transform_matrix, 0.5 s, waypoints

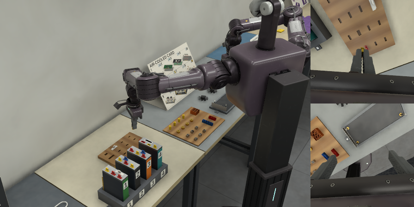R 475 -158 239, 0 0 -100, 0 -100 0, 110. L 356 487 140, 0 1 -100, 100 -5 0, 3. Base. Camera -1050 1032 1221, 77 -36 -53, -42 -91 0
right matrix: 1.000 0.000 -0.003 0.475 0.000 -1.000 -0.002 -0.158 -0.003 0.002 -1.000 0.239; gripper: 0.110
left matrix: 0.054 0.999 0.003 0.356 0.998 -0.054 0.009 0.487 0.010 0.002 -1.000 0.140; gripper: 0.003
base: 0.000 0.000 0.000

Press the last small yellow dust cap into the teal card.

right matrix: 1.000 0.000 -0.002 0.475 0.000 -1.000 -0.002 -0.158 -0.002 0.002 -1.000 0.239
left matrix: 0.616 0.788 -0.005 0.242 0.788 -0.616 0.001 0.490 -0.002 -0.004 -1.000 0.195; gripper: 0.000
